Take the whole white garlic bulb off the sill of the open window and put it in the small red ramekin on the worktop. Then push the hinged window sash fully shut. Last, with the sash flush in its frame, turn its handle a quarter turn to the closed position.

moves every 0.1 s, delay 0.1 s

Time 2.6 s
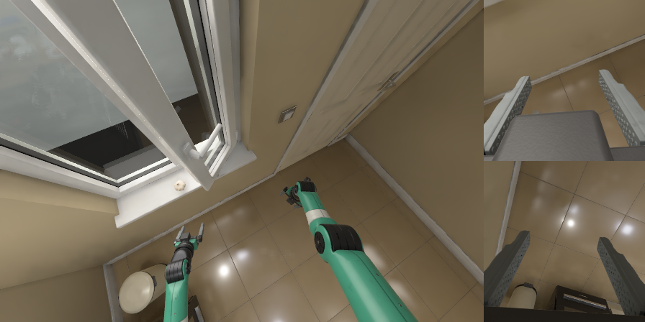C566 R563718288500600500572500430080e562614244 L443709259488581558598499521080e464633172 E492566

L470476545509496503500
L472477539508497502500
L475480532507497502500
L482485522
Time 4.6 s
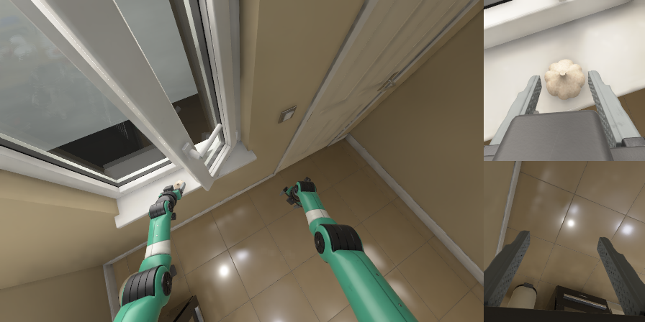C566 R563718288500600500572500430080e562614244 L421702303484580558596500527055e448619219 E492566

hold
L500501501500500500495
L500500500
L500500500500500500495
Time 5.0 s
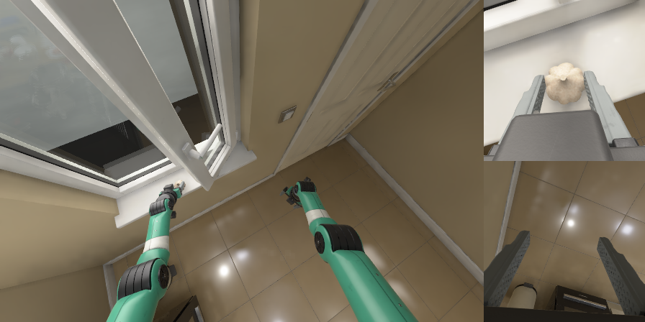C566 R563718288500600500572500430080e562614244 L421702304484580558596500527045e447618221 E492566

hold
L500500500500500500495
hold
L500500499500500500495
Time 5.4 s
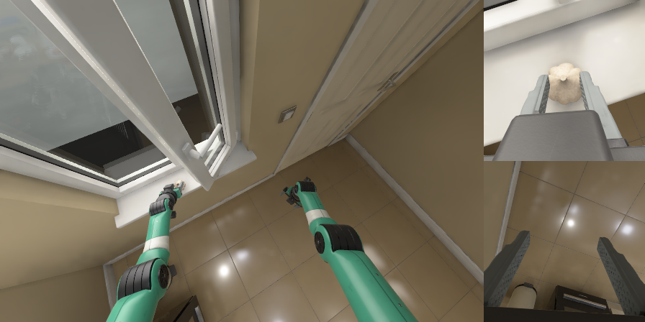C566 R563718288500600500572500430080e562614244 L421702304484580558596500527035e447618221 E492566

hold
L500500500500500500495
hold
L500500501500500500495
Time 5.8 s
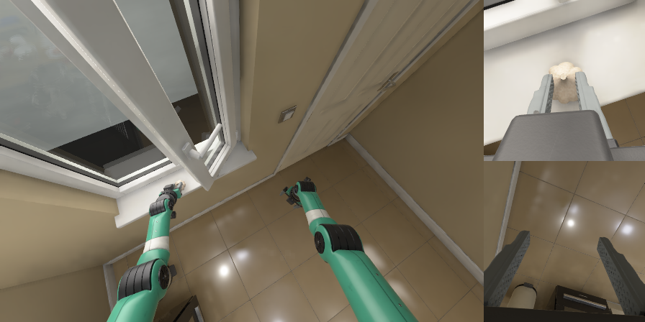C566 R563718288500600500572500430080e562614244 L421702304484580558596500527025e447618221 E492566

hold
L500500500500500500495
hold
L500500499500500500495
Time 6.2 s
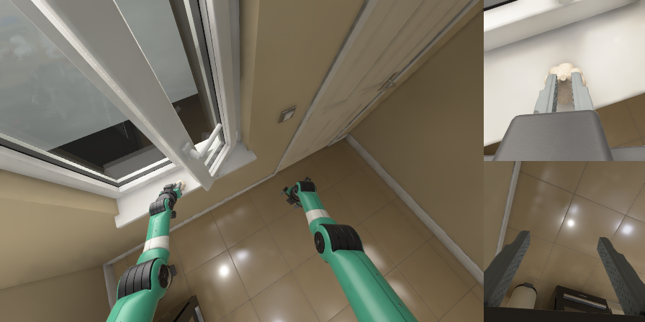C566 R563718288500600500572500430080e562614244 L421702304484580558596500527015e447618221 E492566

hold
L500500500500500500497
hold
L500500501500500500497
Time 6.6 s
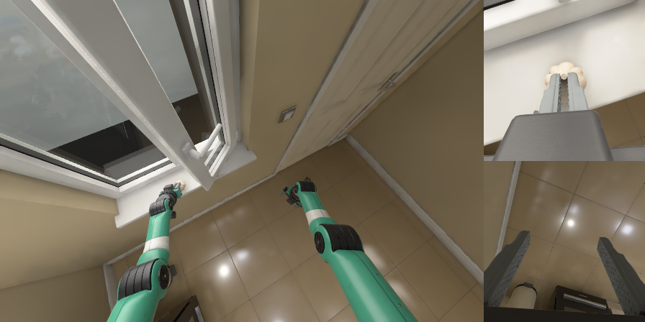C566 R563718288500600500572500430080e562614244 L421702304484580558596500527007e447618221 E492566

L500500500
hold
hold
hold
L500497499
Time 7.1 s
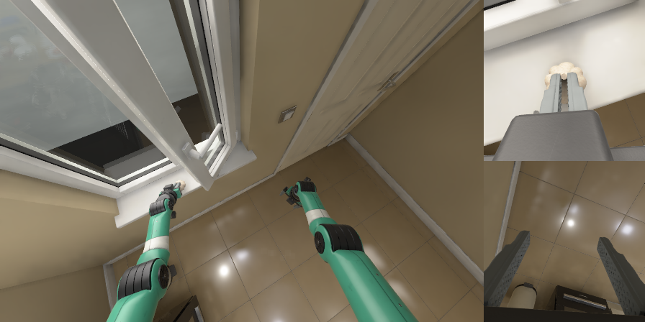C566 R563718288500600500572500430080e562614244 L421702303484580558596500527007e447618221 E492566

L501494498
L502490493
L504486486
L507486473
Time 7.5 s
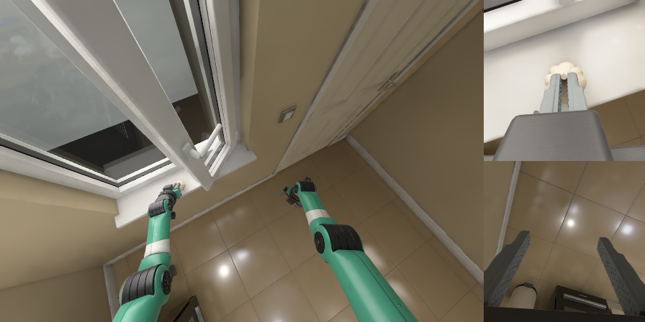C566 R563718288500600500572500430080e562614244 L421699301484580558596500527007e449622214 E492566

L510487462
L513492450
L514495442
L511496438500498500500
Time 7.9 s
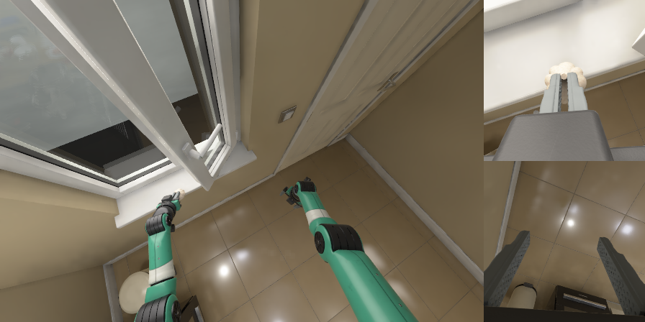C566 R563718288500600500572500430080e562614244 L426695285484580558596500527007e456631194 E492566

L506495438501495500500
L497493440501489500500
L489491441501485501500
L481489442501481501500
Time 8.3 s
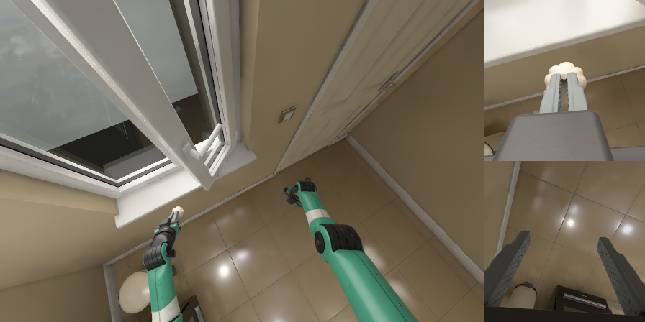C566 R563718288500600500572500430080e562614244 L426693262477580556593500538007e464633173 E492566

L477488441501479501500
L474487441501477501500
L474487441501476501500
L474487441501476502500
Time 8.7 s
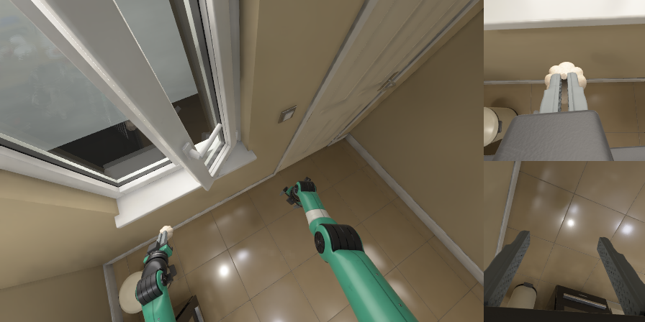C566 R563718288500600500572500430080e562614244 L418688241462579549579500561007e473630160 E492566

L474487441501477502500
L474486440501477502500
L475486441501477501500
L477488444501478501500
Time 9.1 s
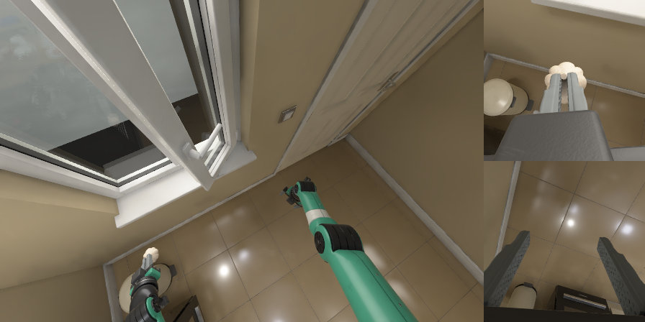C566 R563718288500600500572500430080e562614244 L410683219449577537559500581007e486626156 E492566

L480490451500481501500
L484492462500485501500
L489494474500490501500
L494497486500494501500
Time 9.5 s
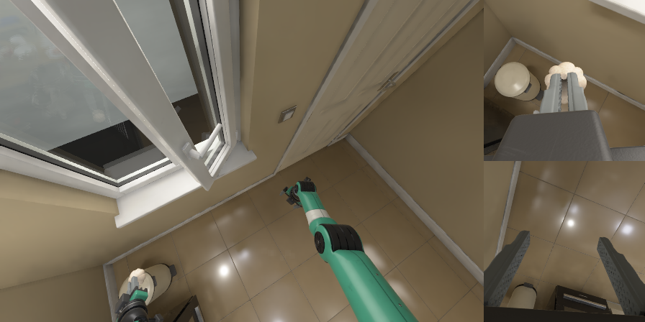C566 R563718288500600500572500430080e562614244 L404679205442577527542500591007e495624163 E492566

L497499494
hold
hold
hold
E501500
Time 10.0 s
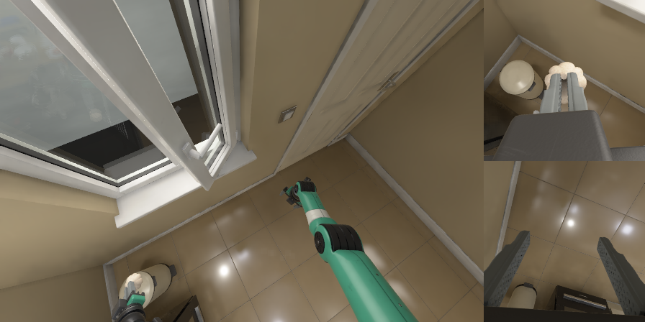C566 R563718288500600500572500430080e562614244 L403679203441577526540500592007e495624163 E492566

E513497
E536491
E567483
E598476
E625469
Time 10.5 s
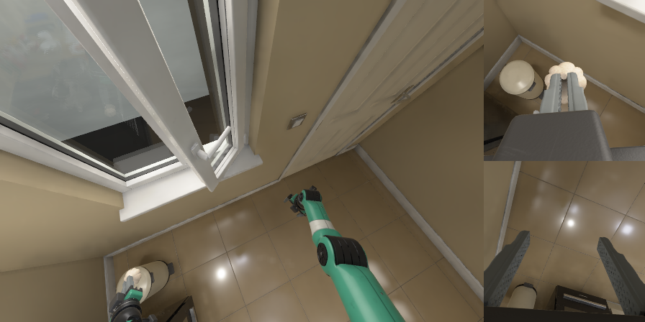C563 R573719272500600500554500416080e563614230 L399680226448577538560500580007e479625166 E505563

E646464
E660460
E666458
E664459
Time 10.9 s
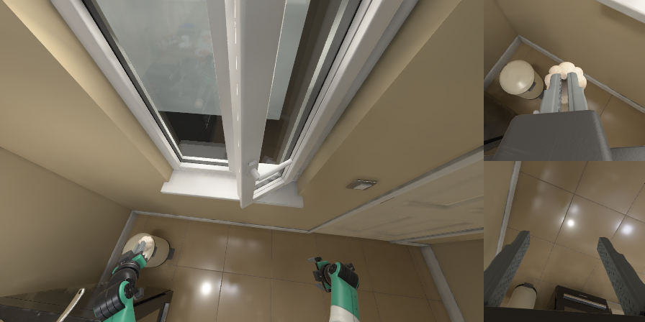C555 R583721227500600500501500400080e551617197 L410682281476577560593500537007e447627187 E537555

E653462
E634467
E609473
E578481
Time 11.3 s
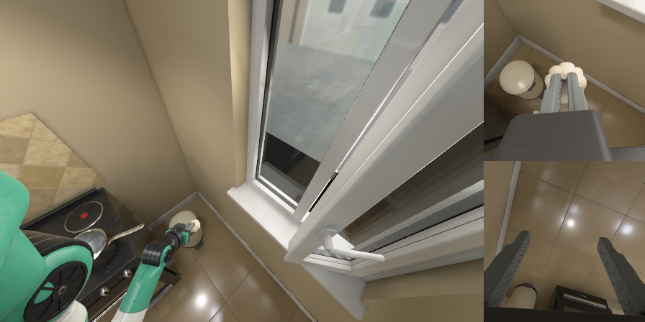C546 R564724179500600500441500419080e521620174 L458686325517577562596500473007e431630229 E574546

E545489
hold
hold
hold
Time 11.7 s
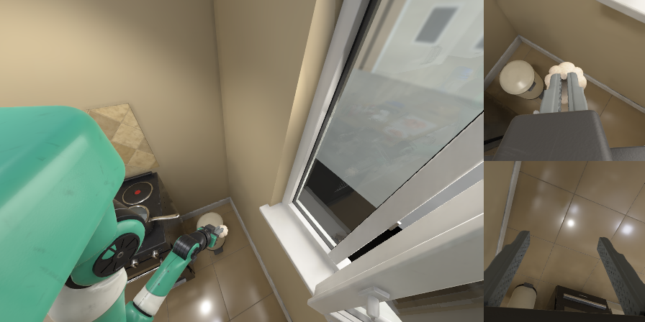C543 R552725167500600500426500433080e509621171 L479687332530577557589500454007e433631243 E586543

hold
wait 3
B496500502
B490499504
B484498506
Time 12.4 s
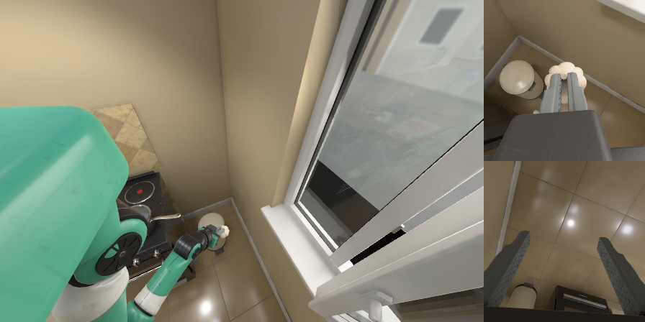C543 R552725167500600500425500433080e508621171 L479687332530576557589500454007e432631243 E586543

B478497508
B471497511
B465496514
L499500500 B459495516
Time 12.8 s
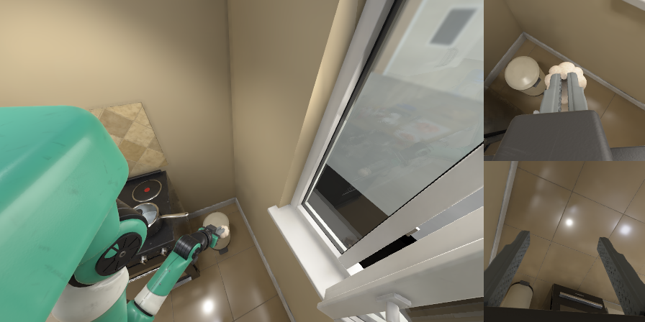C543 R552725167500600500425500433080e507621171 L479687332530577557589500454007e431631243 E586543

B454494518
B449494520
B445494522
B440493523
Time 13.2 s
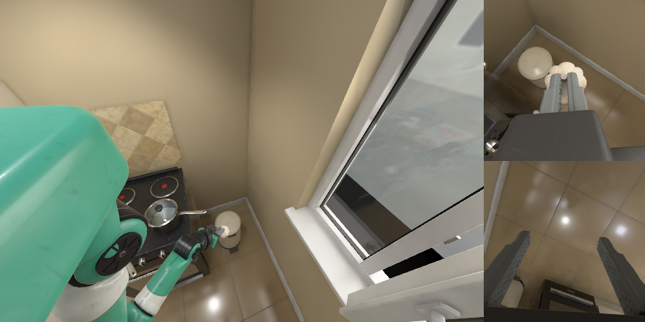C543 R552725167500600500425500433080e506621171 L479687332530577557589500454007e430631243 E586543

B436492524
B433491526
B431491527
B429491528
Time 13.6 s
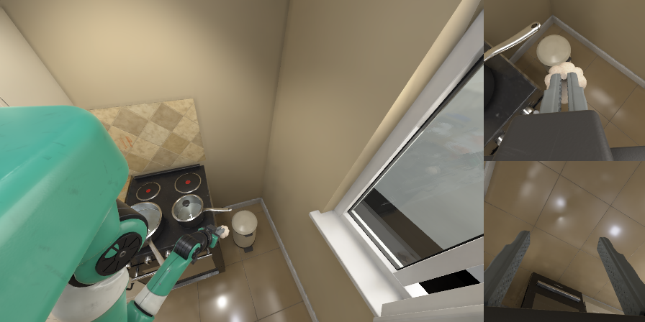C543 R552725167500600500425500433080e506621171 L479687332530577557589500454007e429631242 E586543

B428491528
B426491529
B426490529
B426490529
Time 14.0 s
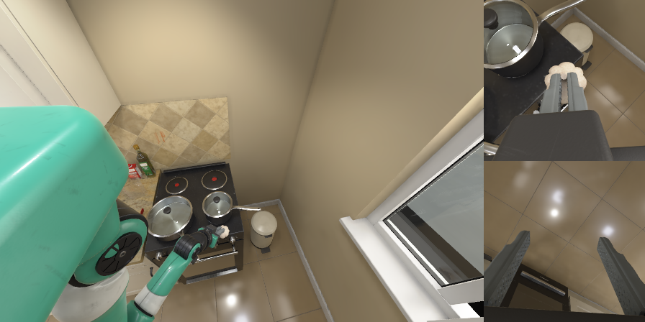C543 R552725167500600500425500433080e506621171 L479687332530577557589500454007e429631242 E586543

B426491528
B427491528
B430491528
B432491527
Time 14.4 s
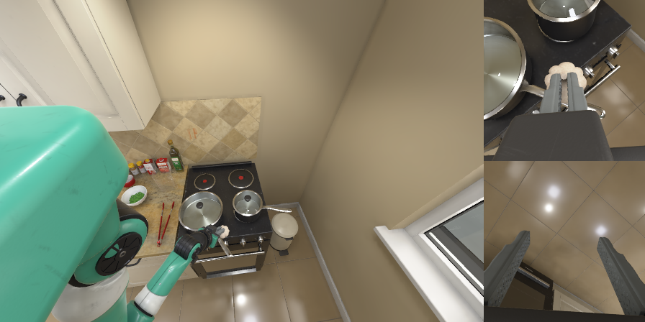C543 R552725167500600500425500434080e506621171 L479687332530577557589500454007e429631242 E586543

B435492525
B438492524
B443493522
B447494521
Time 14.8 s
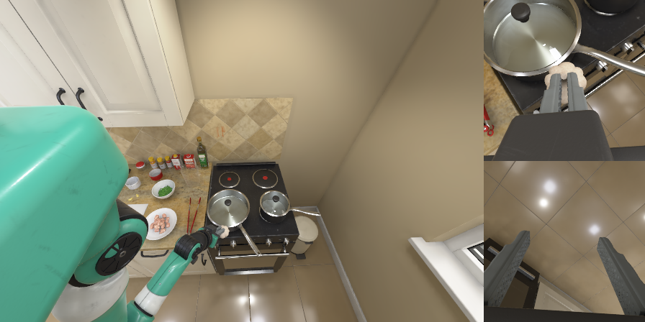C543 R552725167500600500425500434080e509621171 L479687332530577557589500454007e433631243 E586543

B451494519
B456495517
B462496515
B468496512
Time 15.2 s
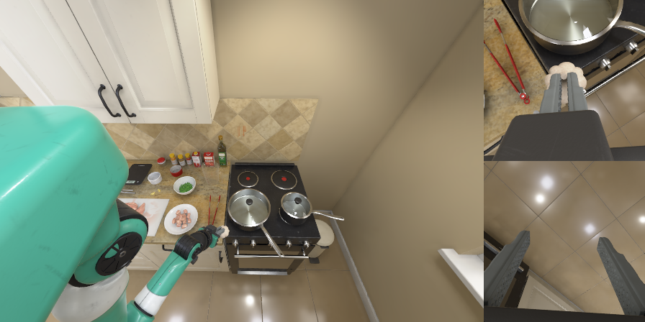C543 R552725167500600500425500434080e507621171 L479687332530577557589500454007e431631243 E586543

B474497510
B481498508
B487499505
B493499502
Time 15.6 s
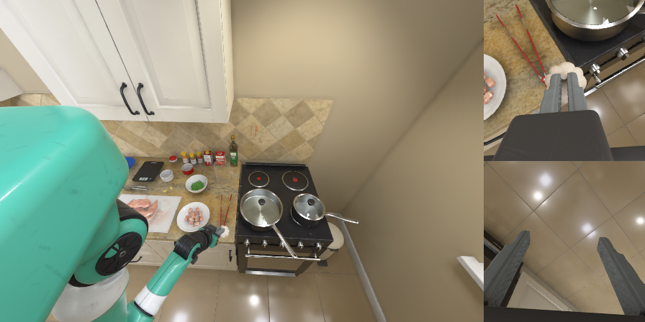C543 R552725167500600500425500434080e508621171 L479687332530576557589500454007e432631243 E586543

hold
hold
hold
hold
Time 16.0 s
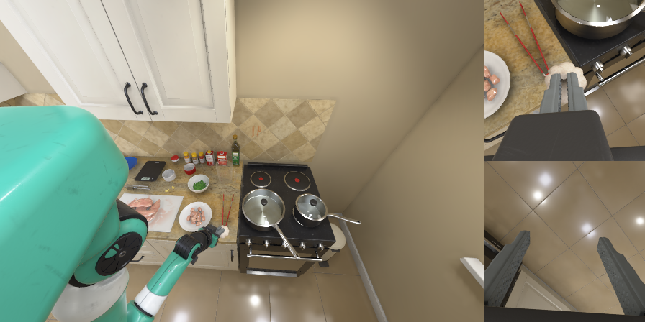C543 R552725167500600500425500434080e509621171 L479687332530577557589500454007e433631243 E586543

hold
B497505501
B492513502
B486523502
B481531503
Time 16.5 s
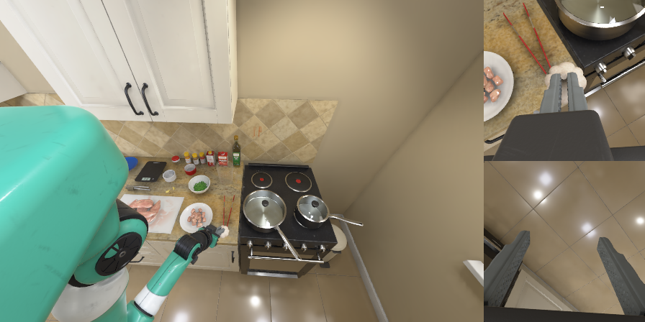C543 R552725167500600500425500433080e509621171 L479687332530577557589500454007e433631243 E586543

B476539504
B472545506
B469551506
B466555506
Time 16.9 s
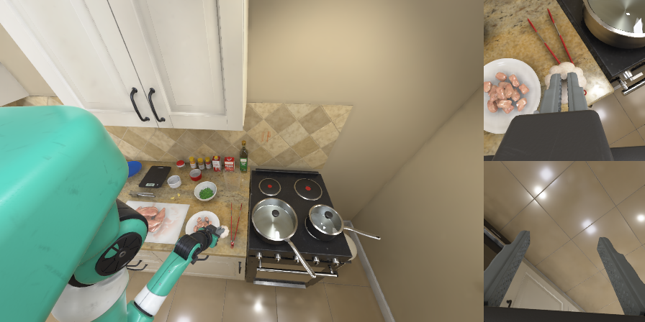C543 R552725167500600500425500433080e511621168 L479687332530576557589500454007e435631240 E586543

B465557507
B464558507
B464559507
B464558507
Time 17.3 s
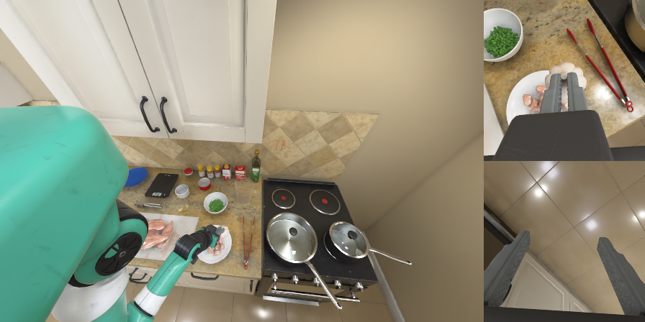C543 R552725167500600500425500433080e509621171 L479687332530576557589500454007e433631243 E586543

B466555506
B469550506
B473545505
B477538505
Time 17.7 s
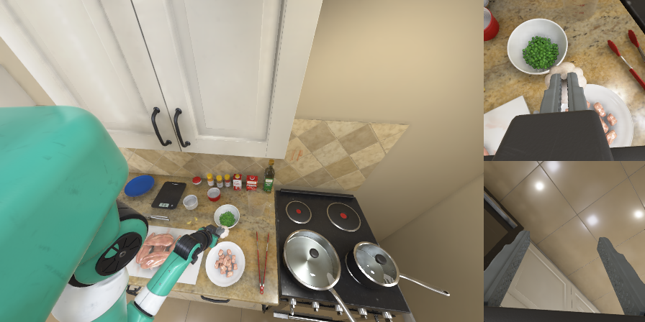C543 R552725167500600500425500434080e510621169 L479687332530576557589500454007e434631241 E586543

B481531504
B485520503
B490509501
hold
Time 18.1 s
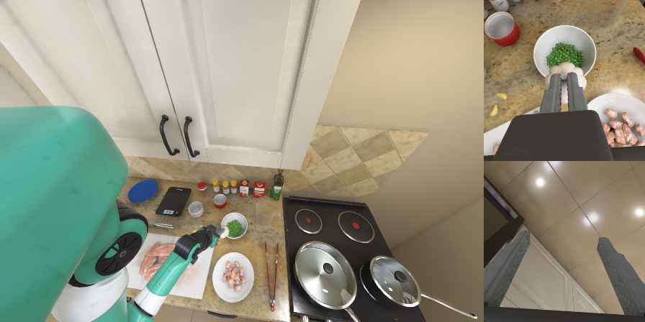C543 R552725167500600500425500434080e509621171 L479687332530577557589500454007e433631243 E586543

hold
hold
hold
hold
R500501500e500501500 L500501500
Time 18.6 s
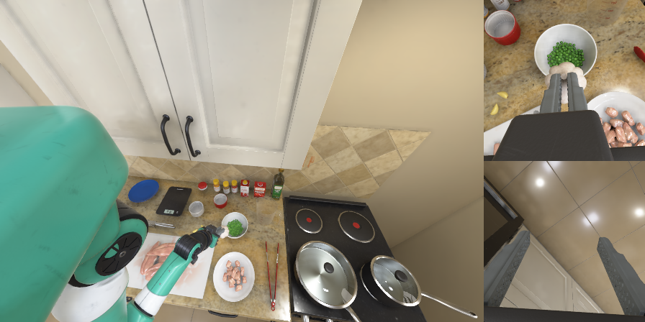C543 R552725167500600500425500434080e509621171 L479687332530577557589500454007e433631243 E586543

R500506500e500506500 L500506500e500506500
R500514500e500514500 L500514500e500514500
R500523500e505517500 L500522500e500521500
R500527500e506520499 L500526500e500525500
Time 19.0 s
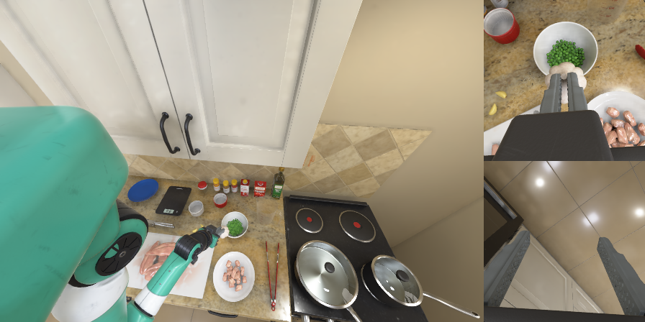C543 R552725167500600500425500434080e509621171 L479687332530577557589500454007e433631243 E586543

R501527500e503524500 L500526500e500526500
R501521500e495527501 L500521500e500523500
R501512500e494519501 L500512500
Re496508500
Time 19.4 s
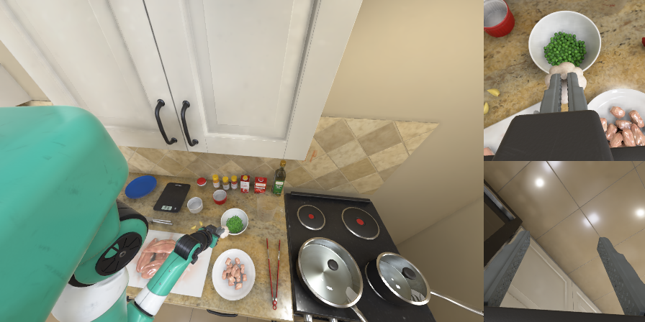C543 R552725167500600500425500434080e509621171 L479686332530577557589500454007e433631243 E586543

L500500500
hold
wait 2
L499501506500499500500
L498501514501498499500
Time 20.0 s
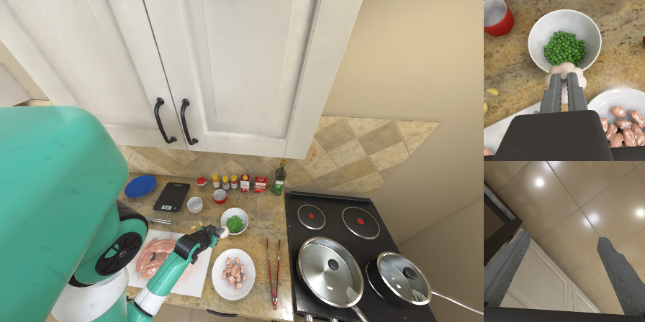C543 R552725167500600500425500434080e509621171 L479687332530577557589500454007e433631243 E586543

L495501527503496499500
L493501539505494498500
L490502551506492498500
L489503559506491499500
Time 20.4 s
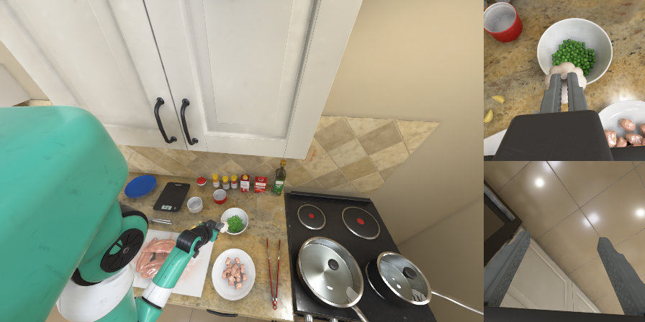C543 R552725167500600500425500434080e509621171 L477687342528574562591500459007e441635249 E586543

L488503563504490500500
L488503564503490500500
L487503563501491500500
L487504562500491500500
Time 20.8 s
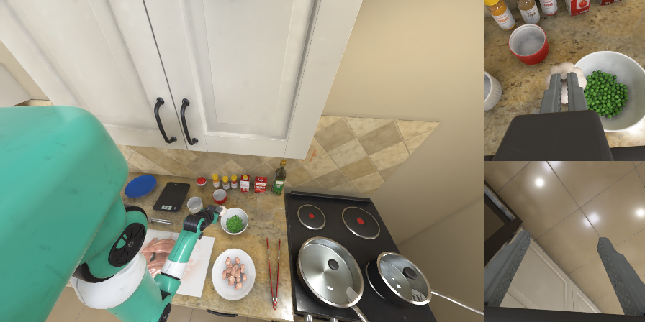C543 R552725167500600500425500434080e509621171 L473689365521570568595501470007e448640266 E586543

L488505562497491501500
L489506560495491501500
L490509554492493502500
L492513546490494502500
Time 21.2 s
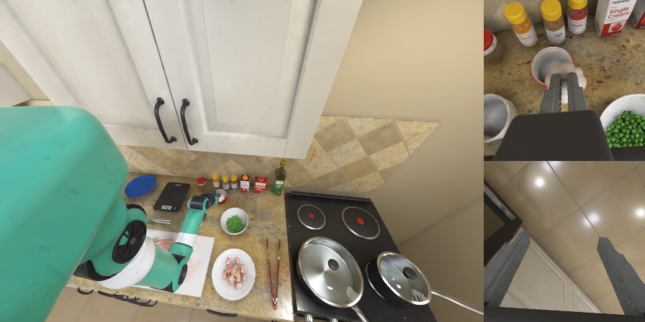C543 R552725167500600500425500433080e509621171 L467691390513574566598500481007e451639289 E586543

L495517534489496502500
L498518523489497502500
L500516513492499501500
L501512507
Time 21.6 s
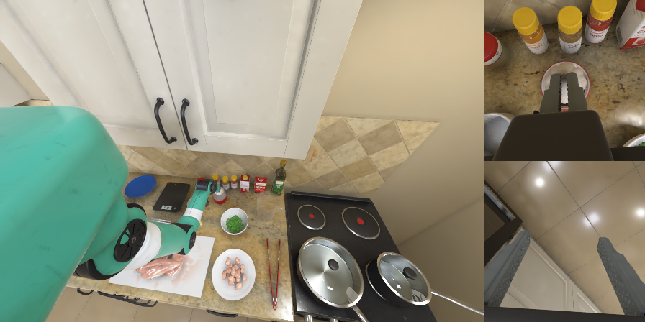C543 R552725167500600500425500433080e509621171 L466697399509581557599500485007e453633306 E586543

L501506503498500500500
L500503500
L500500500
hold
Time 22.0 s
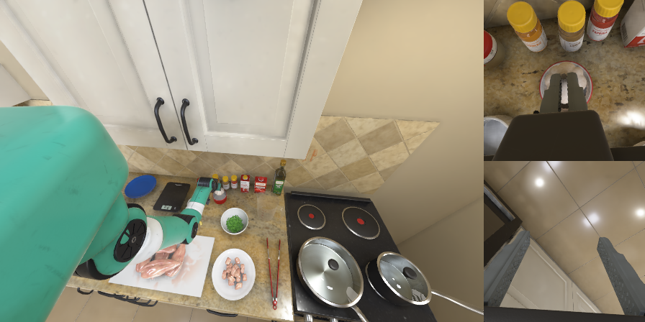C543 R552725167500600500425500434080e509621171 L466699401509583555599500485007e453632308 E586543

hold
L500502501
L500505501
L499510501
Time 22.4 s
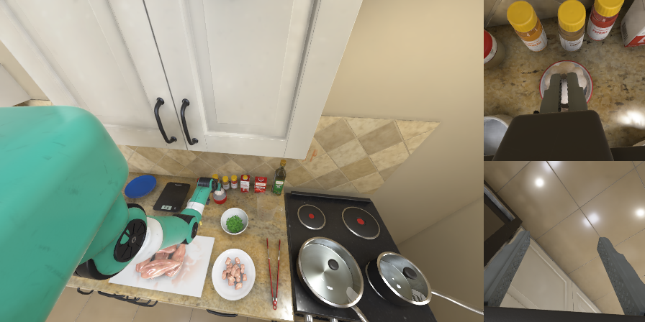C543 R552725167500600500425500434080e509621171 L466700401509583555599500485007e453632309 E586543

L499513501
L499517501
L499518501
L499519501
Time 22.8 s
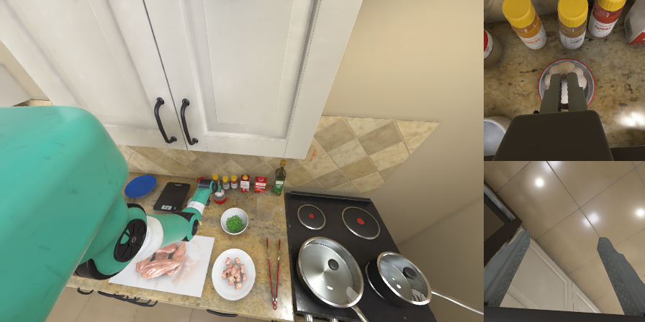C543 R552725167500600500425500434080e509621171 L466705401509583555599500485007e454631311 E586543

L499517501
L500514501
L500511500
L500509499
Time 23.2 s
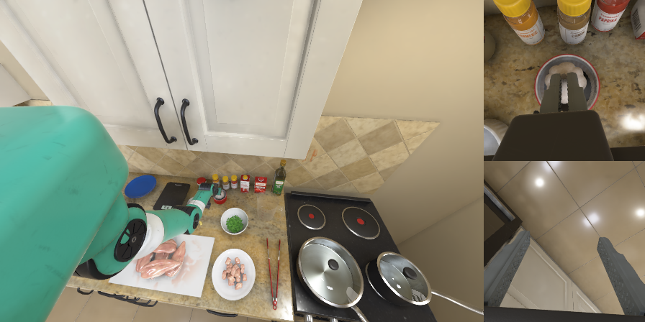C543 R552725167500600500425500434080e509621171 L465712401509583555599500485007e454628316 E586543

hold
L500503500
hold
hold
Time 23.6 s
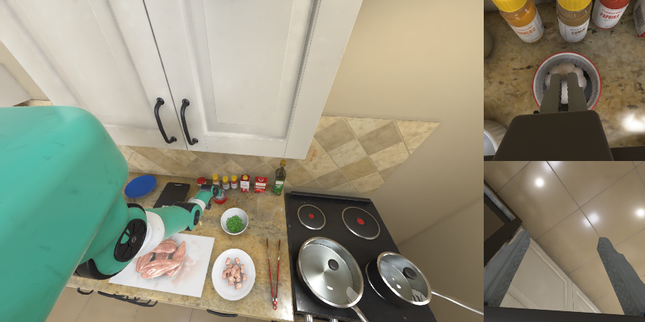C543 R552725167500600500425500434080e509621171 L465713402509583555599500485007e454628317 E586543

hold
L500502498500500500529
hold
hold
